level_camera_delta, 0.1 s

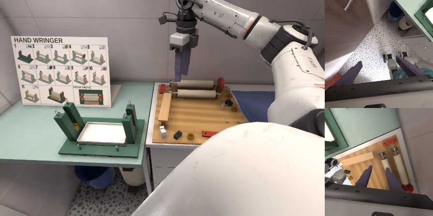R 79 304 541, 0 100 -1, 54 1 84, 51. L -388 157 -116, 0 100 0, 67 0 74, 128. Base. Head -48 42. Camera 1334, 0 67 74, 100 0 0

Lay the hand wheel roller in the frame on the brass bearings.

R529518533500480500500 L500500500 B500500500
